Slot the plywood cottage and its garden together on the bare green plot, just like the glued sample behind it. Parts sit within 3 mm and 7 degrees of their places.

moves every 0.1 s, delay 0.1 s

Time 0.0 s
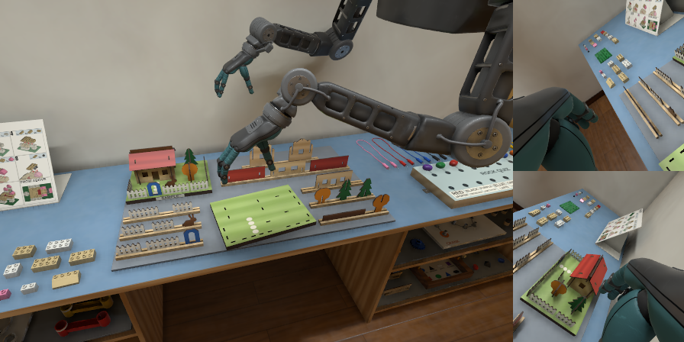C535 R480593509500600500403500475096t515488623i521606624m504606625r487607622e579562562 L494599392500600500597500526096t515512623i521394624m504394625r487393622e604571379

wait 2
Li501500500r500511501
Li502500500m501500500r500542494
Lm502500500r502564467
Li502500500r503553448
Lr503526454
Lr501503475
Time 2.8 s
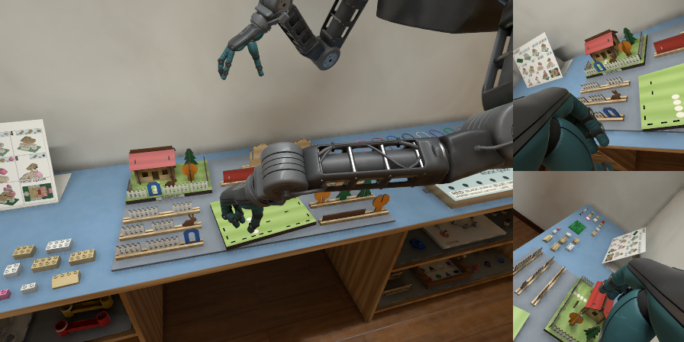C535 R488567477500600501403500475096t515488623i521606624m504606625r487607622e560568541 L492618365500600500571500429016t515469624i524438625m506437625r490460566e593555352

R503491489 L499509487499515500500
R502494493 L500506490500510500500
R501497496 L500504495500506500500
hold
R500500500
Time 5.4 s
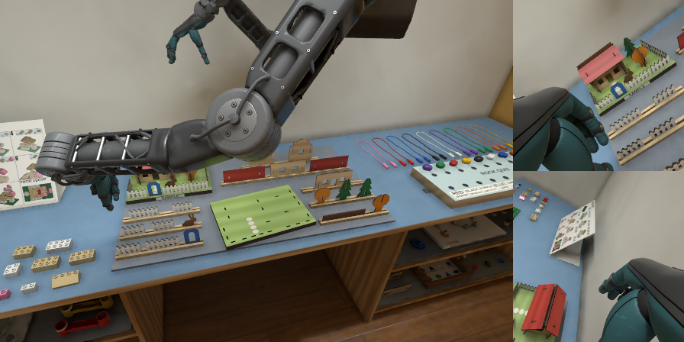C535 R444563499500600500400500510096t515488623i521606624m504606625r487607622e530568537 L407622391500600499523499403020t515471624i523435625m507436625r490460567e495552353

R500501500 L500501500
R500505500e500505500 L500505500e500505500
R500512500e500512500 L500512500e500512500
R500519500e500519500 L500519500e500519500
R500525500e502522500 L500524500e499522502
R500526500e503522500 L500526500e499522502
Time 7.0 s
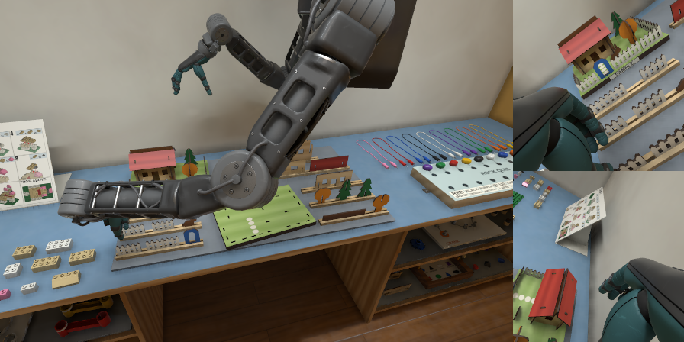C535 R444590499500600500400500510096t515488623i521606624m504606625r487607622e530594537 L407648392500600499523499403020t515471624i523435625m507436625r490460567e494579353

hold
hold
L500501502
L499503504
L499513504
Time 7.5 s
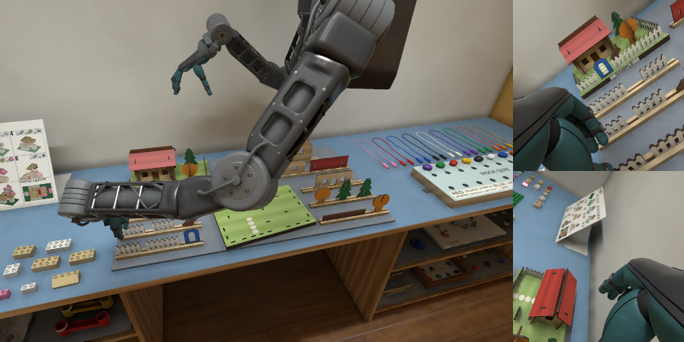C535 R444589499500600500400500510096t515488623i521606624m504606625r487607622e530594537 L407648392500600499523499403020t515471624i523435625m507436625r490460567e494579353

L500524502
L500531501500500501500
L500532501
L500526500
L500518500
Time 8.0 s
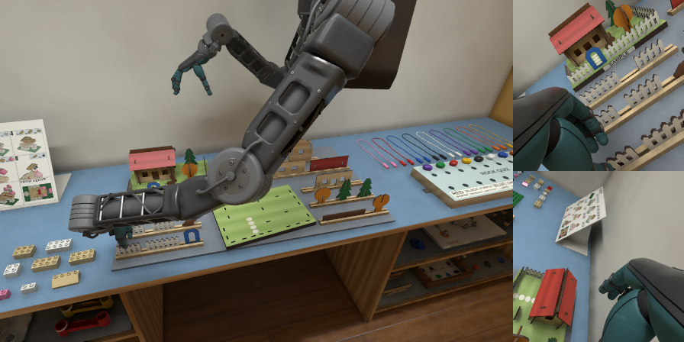C535 R444590499500600501400500510096t515488623i521606624m504606625r487607622e530594537 L407660393499600500523500403020t515471624i523435625m507436625r490460567e492580360

L500509499
L500503500
hold
hold
Lt500495501i498503500m498504501
Lt500494501m498505500
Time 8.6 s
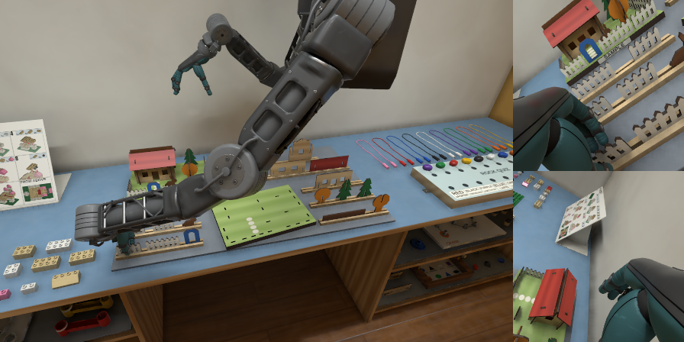C535 R444590499500600500400500510096t515488623i521606624m504606625r487607622e530594537 L407665393499600499523500403019t515470624i523436625m506437625r490460567e490580363

Lt500493500i499503500m498505499
Lt501490499i500503500m499506498
Lt501491498i500503500m499506498
Li500503500m500506498
Lt501495499i499504500m500506498
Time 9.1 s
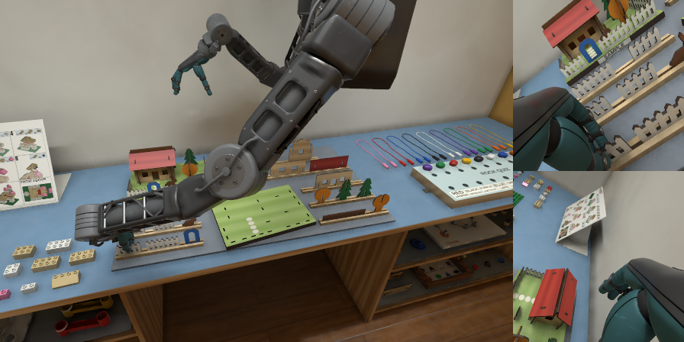C535 R444590499500600500400500510096t515488623i521606624m504606625r487607622e530594537 L407665393499600499523500403003t516460624i522440625m504444624r490460567e490580363

Lt501492497i499505499m500506497
Lt501489497i499505499m500507497
Lt501487496i500506498m501507496
Lt501486495i500507498
Li500507497
L499499501
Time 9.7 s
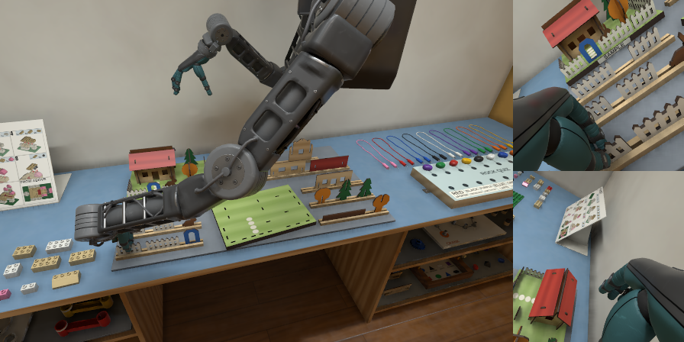C535 R444590499500600500400500510096t515488623i521606624m504606625r487607622e530594537 L407665393499600499523500403000t516459624i521445625m504445624r490460567e490580363

L500491501
L501481501500501500500
L507470501500504500500
L513464503500508499500t499497498i499505498m500505498
L522467505500513499500t499495497
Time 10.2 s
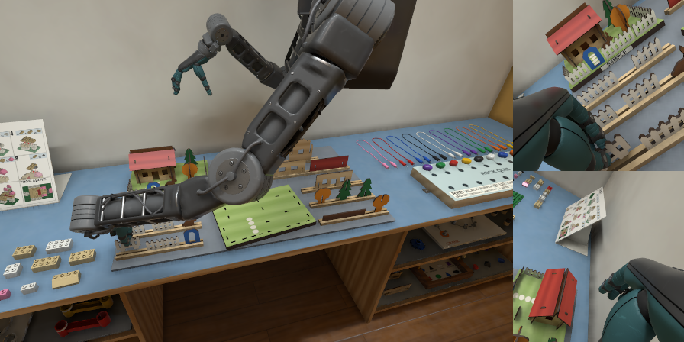C535 R444590499500600500400500510096t515488623i521606624m504606625r487607622e530594537 L409656393499600499519499402000t516459624i522444625m505446623r490460567e495580355

L527474507500517499500t499493496
L531483507500519499500t499488496m500505498
L531489507501519499500i500504499m500505498
L531493508501519499500t498490498
L530495508500519499500
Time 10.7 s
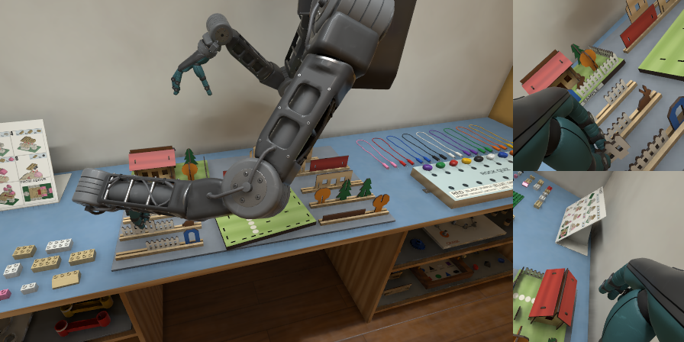C535 R444590499500600500400500510096t515488623i521606624m504606625r487607622e530594537 L422645397499600499490499400000t516460624i521445624m504447623r490460567e500580349

L530498507500519499500
L531500507500519499500
L531500507500519500500
L531501508500520500500
L530502508500520499500
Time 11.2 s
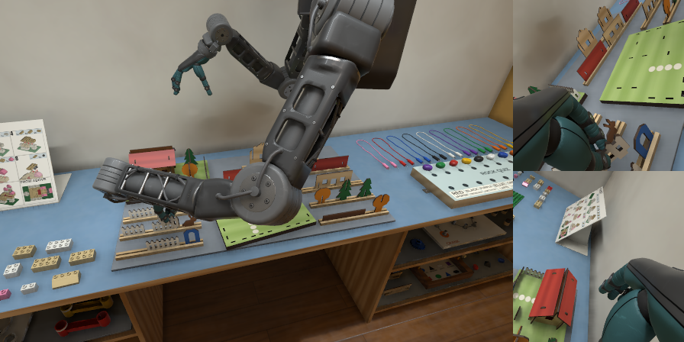C535 R444590499500600500400500510096t515488623i521606624m504606625r487607622e530594537 L439644401499600499456499410000t515460625i521444625m504447623r490460567e504580345

L530503507500519499500
L530504507500519499500
L531505507500519499500
L531505508500519499500
L531507507500519499500
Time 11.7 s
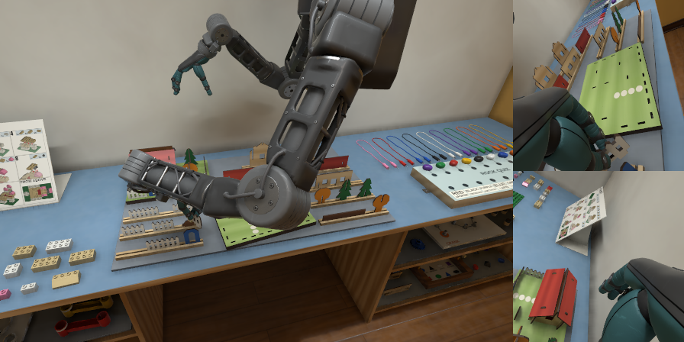C535 R444590499500600500400500510096t515488623i521606624m504606625r487607622e530594537 L455646405500600499427499432000t515460625i521444625m504447623r490460567e506581344

L530510507500519500500
L530513508500519500500
L528518508500517499500
L524522506500515499500
L515522503500510500500
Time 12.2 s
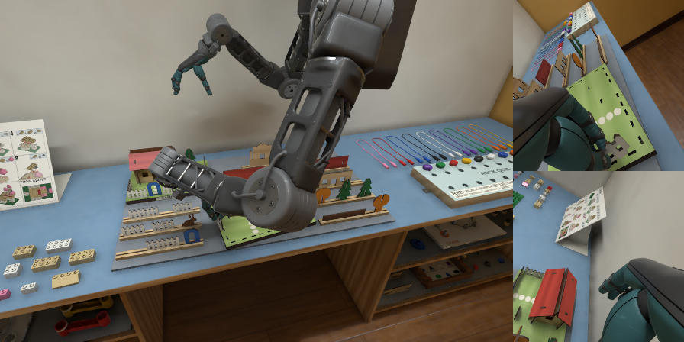C535 R444590499500600500400500510096t515488623i521606624m504606625r487607622e530594537 L471652409500600499408500460000t515460625i521444625m504447623r490460567e509582345

L506519501
L501511501500501500500
hold
hold
hold
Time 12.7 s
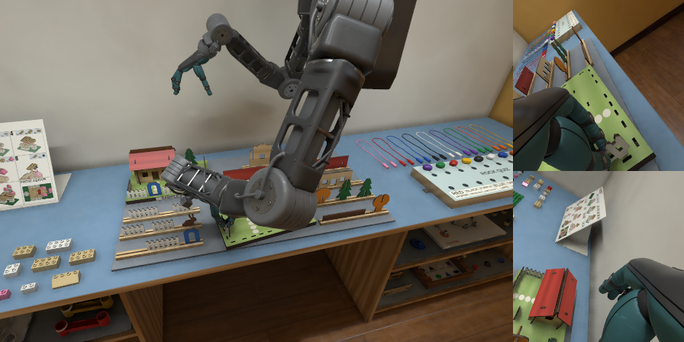C535 R444590499500600500400500510096t515488623i521606624m504606625r487607622e530594537 L475660410500600499405500469000t515460625i521444625m504447623r490460567e509584348

L500500500499501500500
L500500500499503501500
L500501500499504501500
L500501500499504501500
L499501501499505501500
L499501501499504501500
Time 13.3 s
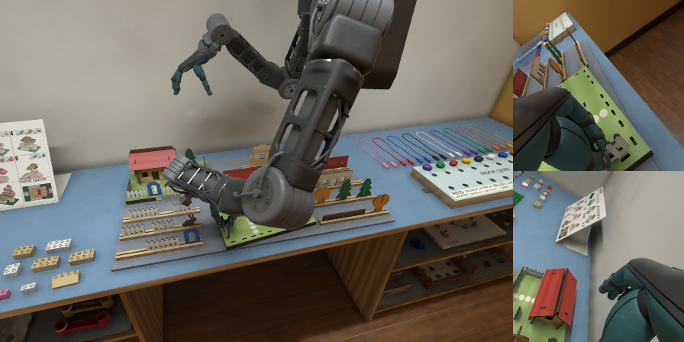C535 R444590499500600500400500510096t515488623i521606624m504606625r487607622e530594537 L475660410499600497403498474000t515460625i521444625m504447623r490460567e508584349

L500501500499502501500
L500502500
L500504500
L500506500
L500507500
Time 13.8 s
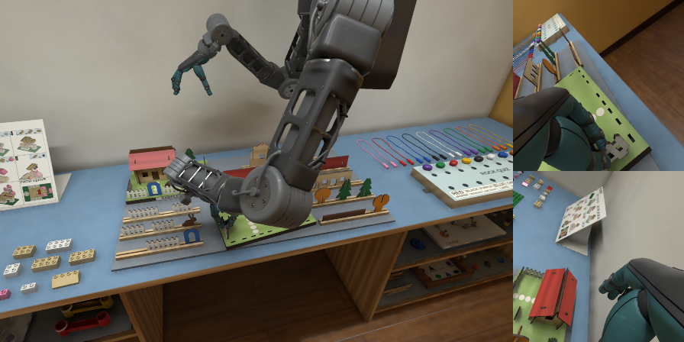C535 R444590499500600500400500510096t515488623i521606624m504606625r487607622e530594537 L475661411497600496403497478000t515460625i521444625m504447623r490460567e507585350

L500508500
hold
hold
hold
Lt499497499m500503499
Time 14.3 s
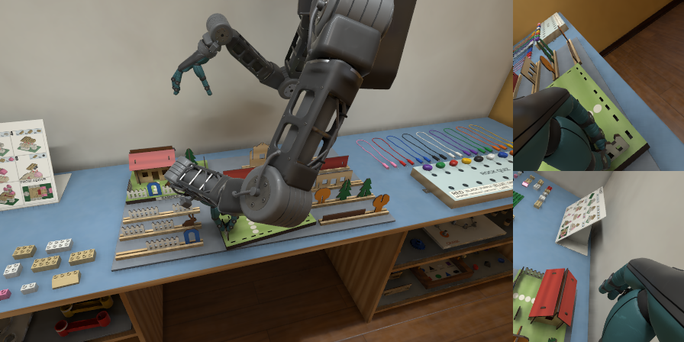C535 R444590499500600500400500510096t515488623i521606624m504606625r487607622e530594537 L475664411498600496403497478000t515460625i521444625m504447623r490460567e507585351

Lt500499500i500502500m500501500
Lt500501500i500499500m500499500
L500499500t500502500i500496500m500496500
L500492500t500504499i500494500m500494500
L499484500t499510499i501490500m500490501
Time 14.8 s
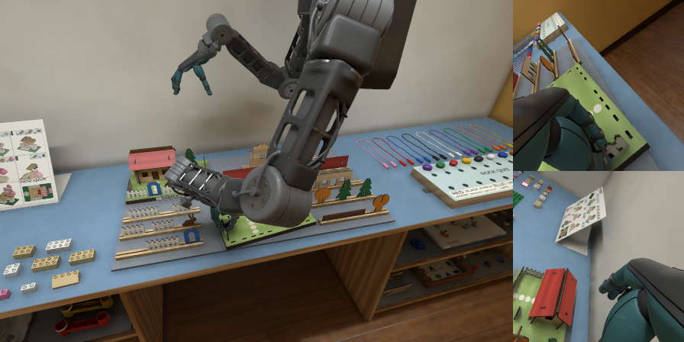C535 R444590499500600500400500510096t515488623i521606624m504606625r487607622e530594537 L475664411497600496403497478003t516462625i521443625m504445624r490460567e507585350

L496479499500498500500t499508499i502494500m501493501
L492479500500495500500t500506500i502497500m502496501
L485484501500490500500m502499501
L477489501501486500500
L473493500501483500500m500499500
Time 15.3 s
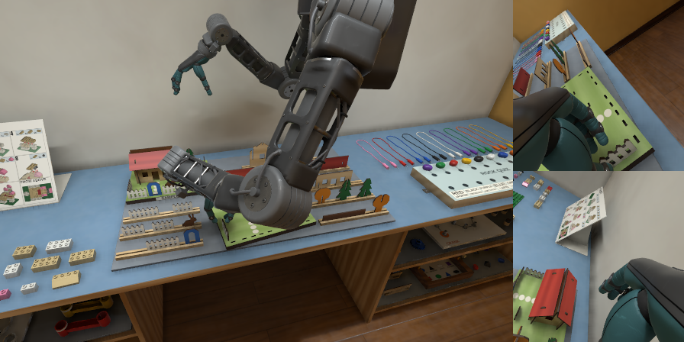C535 R444590499500600500400500510096t515488623i521606624m504606625r487607622e530594537 L471654411497600496405496470020t515471624i523435625m506436625r490460567e507583348

L471495500500481500500t500499500
L471496501500481500500
L470497501501481501500
L470499501501481501500
L471500500501481500500
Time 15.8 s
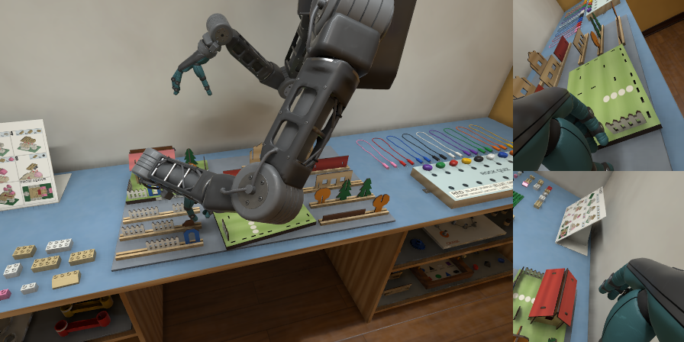C535 R444590499500600500400500510096t515488623i521606624m504606625r487607622e530594537 L454651411499600496422497437020t515471624i523436625m506436625r490460567e503583351

L471499501501482500500
L471499501500482501500
L471500500500481501500
L471501500501481500500
L471501501501481500500
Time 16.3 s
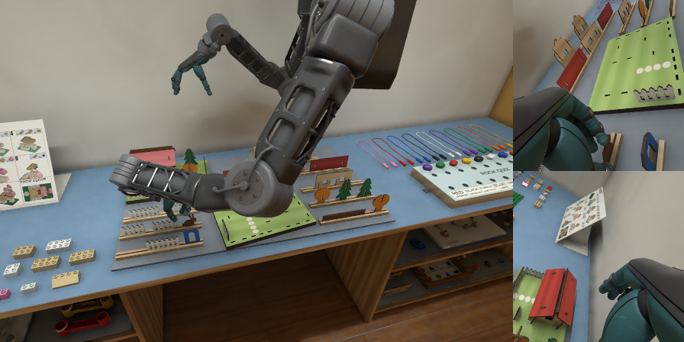C535 R444590499500600500400500510096t515488623i521606624m504606625r487607622e530594537 L440651411499600497445497416020t515471624i523436625m506436625r490460567e500583354

L470501501500481501500
L471502501500481501500
L471502500500482501500
L470502500501482501500
L470503500501481501500
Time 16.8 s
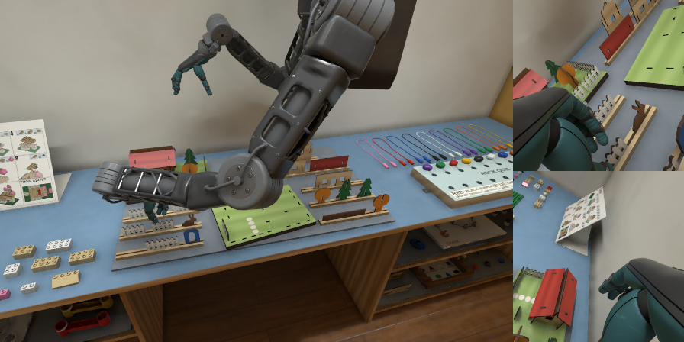C535 R444590499500600500400500510096t515488623i521606624m504606625r487607622e530594537 L425652411500600498477498403020t515470624i523436625m506436625r490460567e496583359

L471504501500481501500
L471505501500482501500
L473508501501483501500
L476510500501484501500
L484516500500489500500
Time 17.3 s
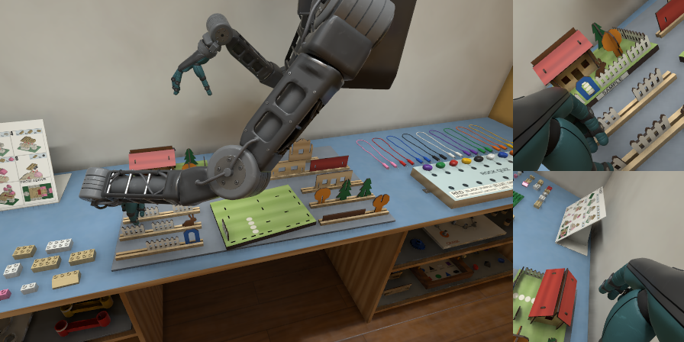C535 R444590499500600501400500510096t515488623i521606624m504606625r487607622e530594537 L409655411500600500511500401020t515470624i523436625m506436625r490460567e491581365

L489519500500493500500
L495520500
L499518500
L501511500
hold
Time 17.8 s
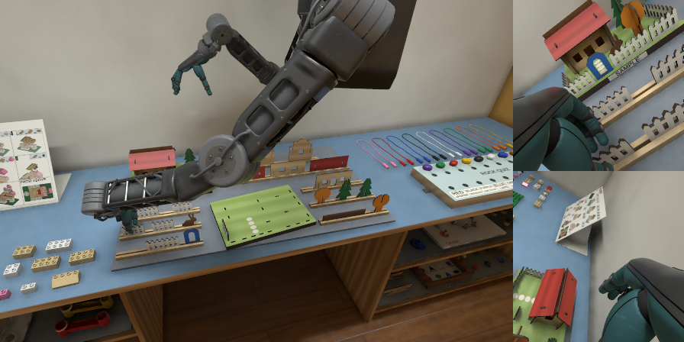C535 R444590499500600501400500510096t515488623i521606624m504606625r487607622e530594537 L404665411500600500523500403020t515470624i523436625m506436625r490460567e486580374

hold
L500500499
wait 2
Lt500493500i498503500m498504500
hold
Lt500493500i499503500m499504500
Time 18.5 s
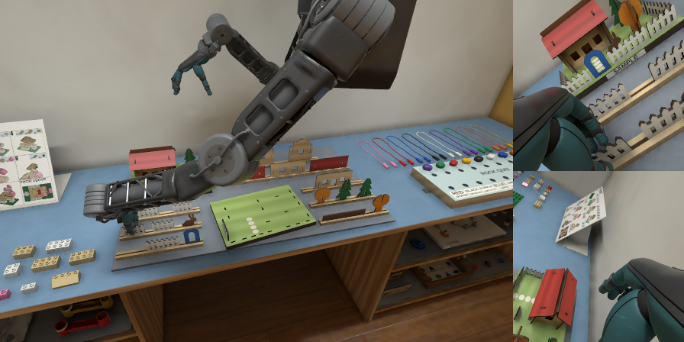C535 R444590499500600500400500510096t515488623i521606624m504606625r487607622e530594537 L404665411500600500523500403013t515466624i522438625m504438625r490460567e486580373

Lt501491499i500503500m500505499
Li500503500m500505499
Li500503500m500505498
Lt500496499i499504500m500506498
Lt500495498i499504499
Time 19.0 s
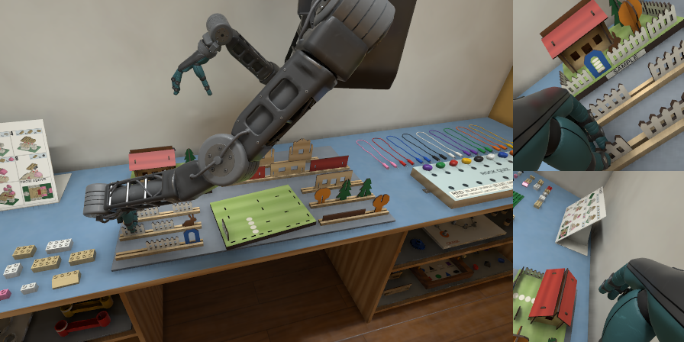C535 R444590499500600500400500510096t515488623i521606624m504606625r487607622e530594537 L404665411500600500523500403002t516459624i522441625m504443624r490460567e486580373

Lt500492497i499505499m500506498
Lt500491497i500506498m500506497
Lt500489496i500506498m500507496
Lt500487495i500507497
L499499500t501486494i500507497
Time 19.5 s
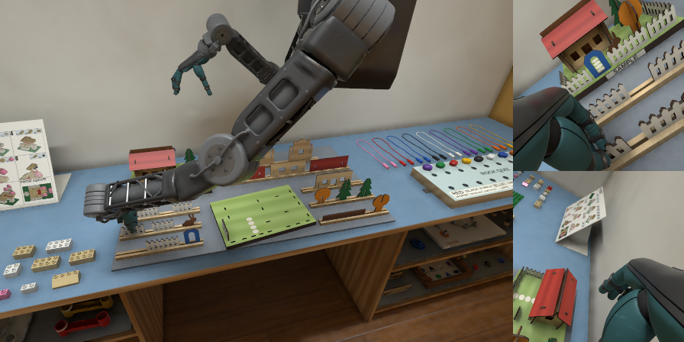C535 R444590499500600500400500510096t515488623i521606624m504606625r487607622e530594537 L404665411500600500523500403000t516459624i521444625m503445624r490460567e486580373

L499492500
L501483500
L506472499
L514465498t499497500i498505499m501505499e521506467
L527464497500499500500t499496499i498504499
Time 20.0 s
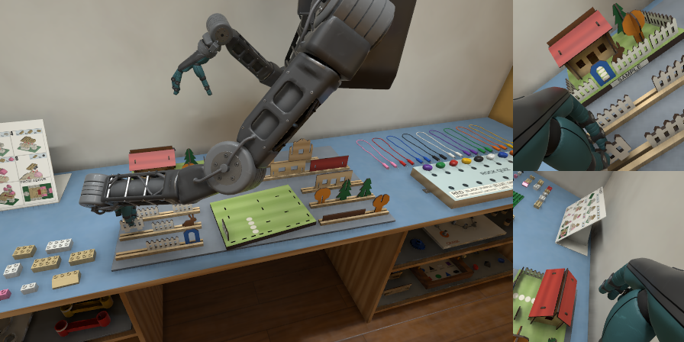C535 R444590499500600500400500510096t515488623i521606624m504606625r487607622e530594537 L406654411500600500523500403000t516459624i522444625m503445623r490460567e492582364

L538469496t499494499
L547478497500499499500t500489497i499507498m501506498
L550485496t500486495i500507497m501507496
L551490495501499499500t500484494
L552494494501499499500
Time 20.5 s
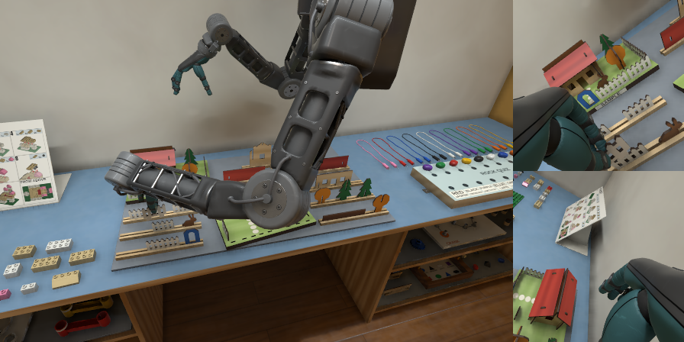C535 R444590499500600500400500510096t515488623i521606624m504606625r487607622e530594537 L428643409500600499525499403000t516460625i520445625m505447624r490460567e508584348

L552497495
L552500495500499499500
L552501495
L552503494500499498500
L551505494e537485481
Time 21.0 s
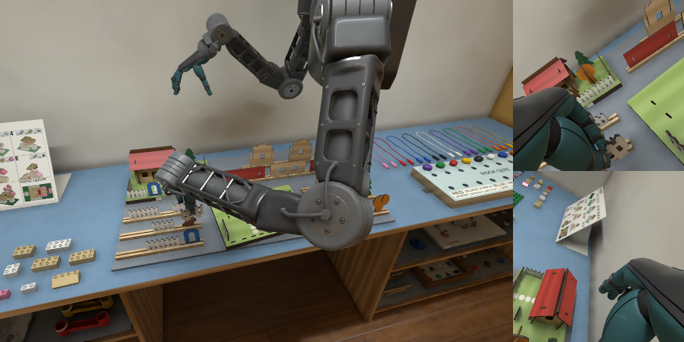C535 R444590499500600500400500510096t515488623i521606624m504606625r487607622e530594537 L456642406501600499526499404000t516459624i521444625m505447623r490460567e529580334

L551508495500499499500e537484484
L550513495e535484486
L546518495500499499500
L534525496
L521530498
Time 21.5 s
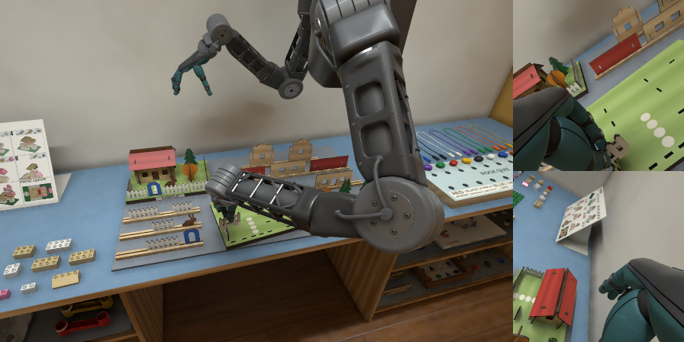C535 R444590499500600500400500510096t515488623i521606624m504606625r487607622e530594537 L482649404502600499528499404000t516459624i521444625m505447623r490460567e548572326

L509527499
L502520500
L500510500
L500503500
hold
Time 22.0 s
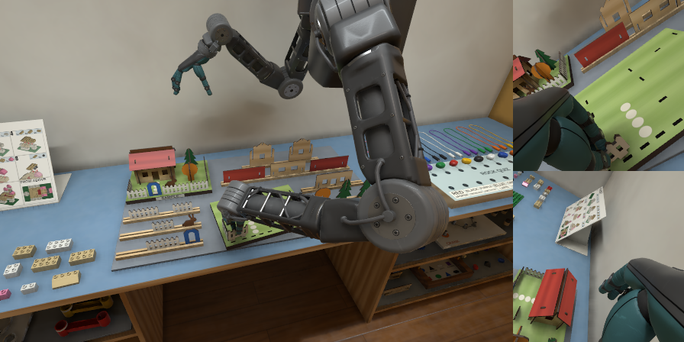C535 R444590499500600500400500510096t515488623i521606624m504606625r487607622e530594537 L485659404502600499528499404000t516459624i521444625m505447623r490460567e551574328

hold
L500500500500501500500
L500501500500503500500
L500501500499504499500
L500501500499504499500
L499501500499504499500
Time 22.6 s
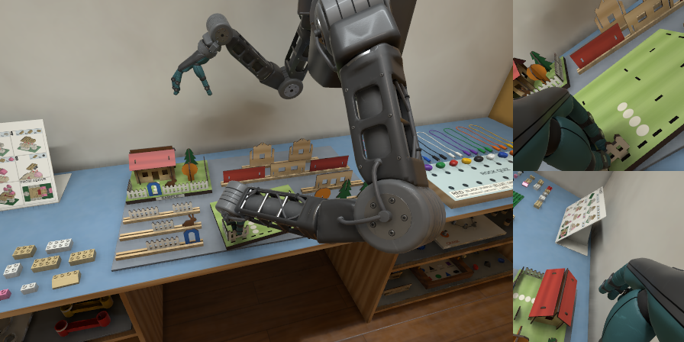C535 R444590499500600500400500510096t515488623i521606624m504606625r487607622e530594537 L485659404503600499524498403000t516459624i521444625m505447623r490460567e550574328

L500501500499504499500
L500501500
L500502500
L500504499
L500506500
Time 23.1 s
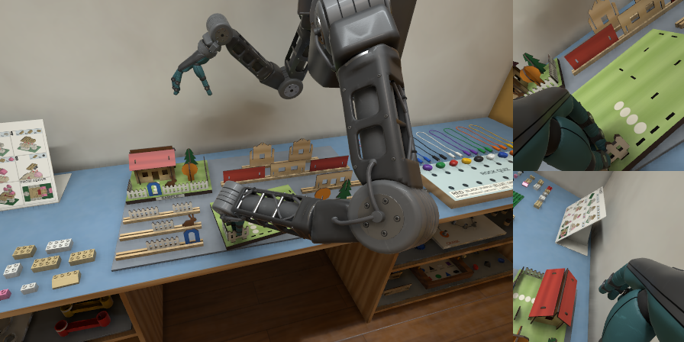C535 R444590499500600500400500510096t515488623i521606624m504606625r487607622e530594537 L485660403504600497520497402000t516459624i521444625m505447623r490460567e548575328

L500508500
L500508500
L500505500
hold
Lt498495497i500506498
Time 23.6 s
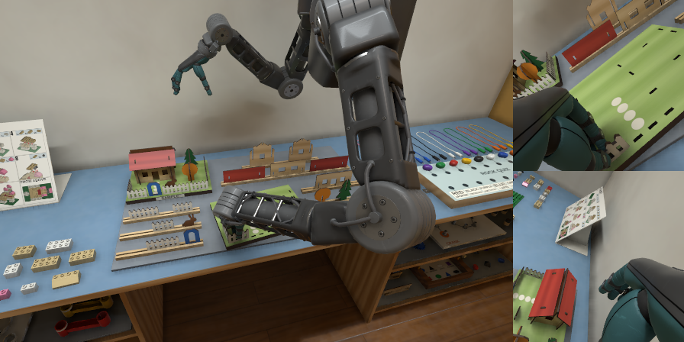C535 R444590499500600500400500510096t515488623i521606624m504606625r487607622e530594537 L485663403504600498520497402000t516459624i521444625m505447623r490460567e547576329

Lt498493497
Lt498495497i500505498m500505497
Lt500497500i500501500m500501500
Lt500499500i500498500m500498501
Lt500501500i499495500m500495501
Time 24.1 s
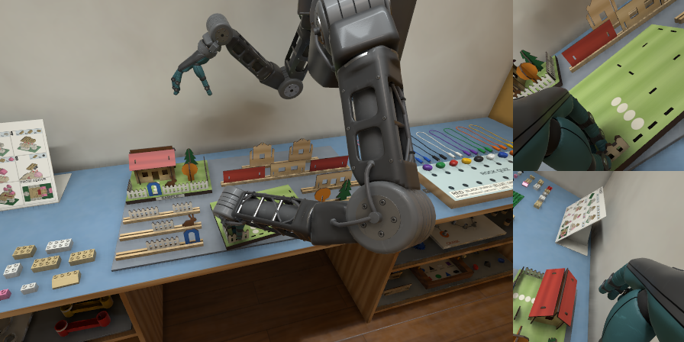C535 R444590499500600500400500510096t515488623i521606624m504606625r487607622e530594537 L485663403504600497520497402001t516462625i521445625m505448623r490460567e548576329

L500499500t500503499i500494500m500494500
L500493500t500510500i501489501m500489501
L499484500t500509500i502494501m501493501
L496477500t500506500
L490474500500500501500i502501500m501499501
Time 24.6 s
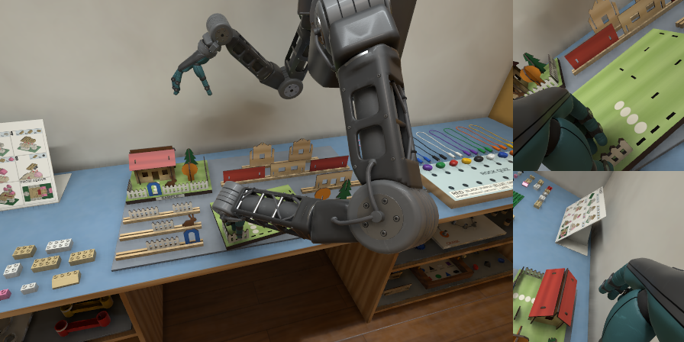C535 R444590499500600500400500510096t515488623i521606624m504606625r487607622e530594537 L485658403504600497520497402020t516471624i522435625m506437624r490460567e547574327

L476476500
L462481500501499501500e483508505
L453488500501498502500t499500500
L452493500501499502500
L453499499501499502500
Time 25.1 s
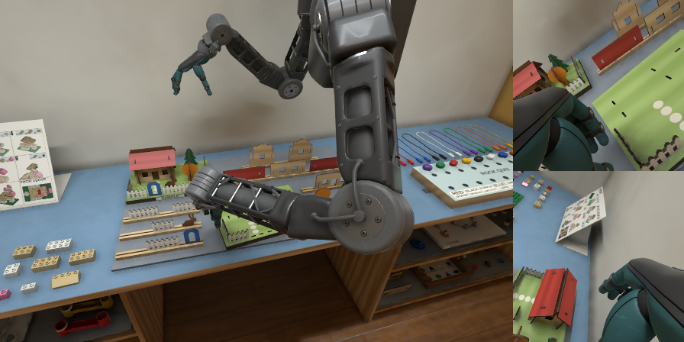C535 R444590499500600501400500510096t515488623i521606624m504606625r487607622e530594537 L468649403501600498522498402020t515471624i524436625m506436625r490460567e540576328

L456505499501499502500
L469514500
L482520500m500499500
L492521499500499501500
L497516499
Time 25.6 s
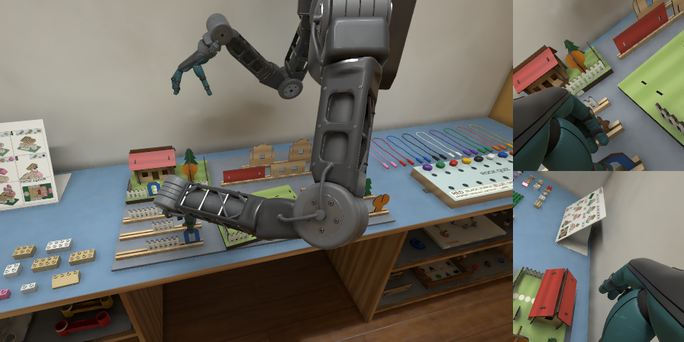C535 R444590499500600501400500510096t515488623i521606624m504606625r487607622e530594537 L451656403499600500523500403020t515471624i524436625m506436625r490460567e528583337

L500509500
hold
hold
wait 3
Lt500494500i498503500m498505499
hold
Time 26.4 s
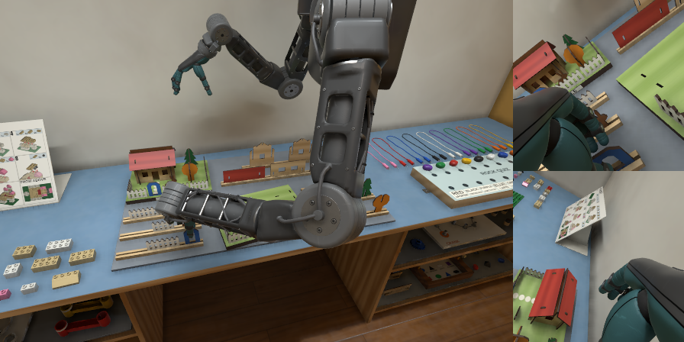C535 R444590499500600500400500510096t515488623i521606624m504606625r487607622e530594537 L450658403499600500523500403021t515471624i524436625m506435625r490460567e528584338

Lt501494500i498503500
Lt501492500i499503500m500505500
Lt501492499i500504500m500505499
Lt501493499i500504499m500505499
Li500505499m500506498
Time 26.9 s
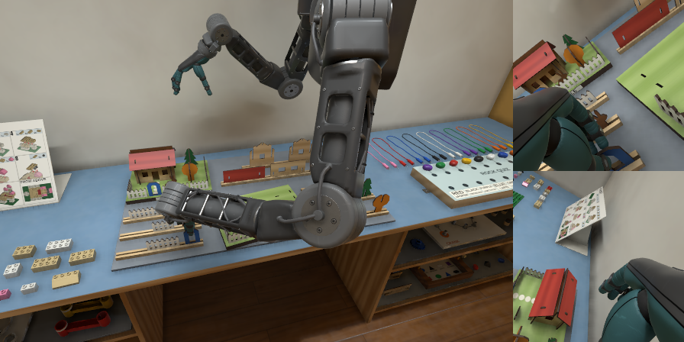C535 R444590499500600500400500510096t515488623i521606624m504606625r487607622e530594537 L450658403499600500523500403003t516460624i521441625m504443624r490460567e528584338

Lt501494499i499506499
Lt501491497m500506497
Lt501488496i499506498m500507496
Lt500487495i500507497
Lt500486495
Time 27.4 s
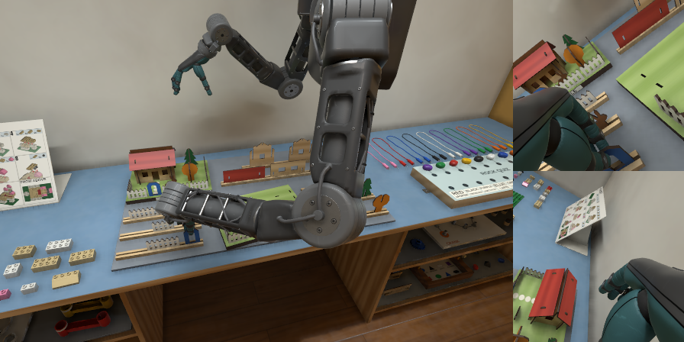C535 R444590499500600500400500510096t515488623i521606624m504606625r487607622e530594537 L451658403499600500523500403000t516460624i521445625m504445624r490460567e528584338

L500499500t501485494i500507497m501507496
L500492500
L502484500
L511477501
L523473502
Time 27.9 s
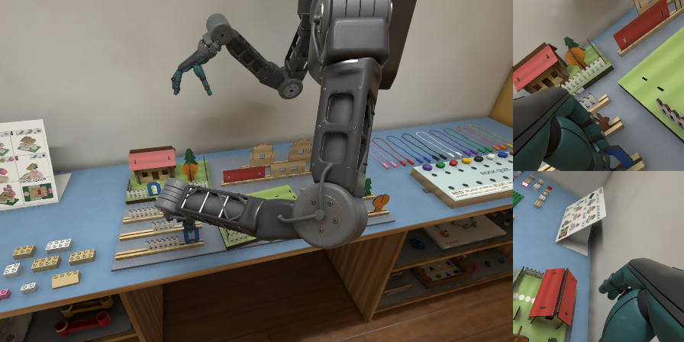C535 R444590499500600500400500510096t515488623i521606624m504606625r487607622e530594537 L451655403499600500523500403000t516459624i522445625m504445623r490460567e529582336

L535473503500499499500
L542476505e527483481
L546480506500499499500e529482483
L548483506500499498500e528480483
L549486505e527479484
